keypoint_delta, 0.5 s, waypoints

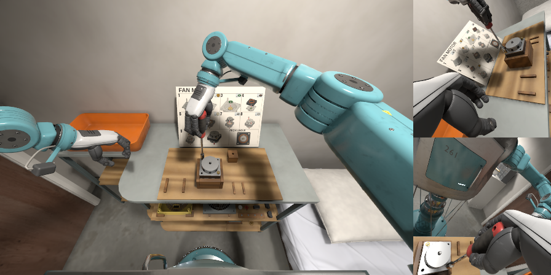R -19 306 317, 3 100 -2, -64 0 -76, 18, tips 15 29 123, 23 62 125, 6 61 123. L -287 373 255, 1 100 -1, -64 0 -76, 31, tips 15 -24 124, 24 -70 125, 6 -70 125. Base. Head 0 47. Camera 575, 0 73 68, 100 0 0

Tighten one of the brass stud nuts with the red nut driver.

R501506497491501489510501513t501513496i499492497m500495498 L500500500503500503497500496t499500500i500500500m500500500 B500500500 E501500
